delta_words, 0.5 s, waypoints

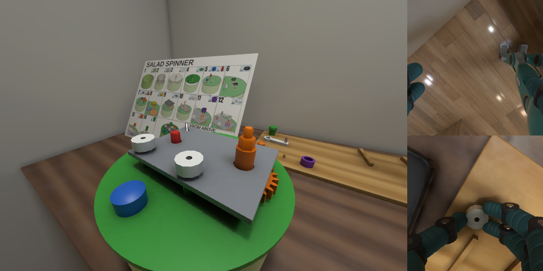R 475 177 189, -1 100 0, -100 -1 0, 15, tips 0 -16 145, 12 16 146, -12 15 146. L -437 -86 -104, -1 100 1, 95 0 30, 112, tips 0 65 146, 12 -64 147, -12 -64 147. Base. Head -18 24. Camera 216, 0 41 91, 100 0 0

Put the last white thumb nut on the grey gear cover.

R left 82 up 57 away 1 ccw 24 close 14t500511496i500492497m500490497 L right 0t500501500i500500500m500500500 B500500500
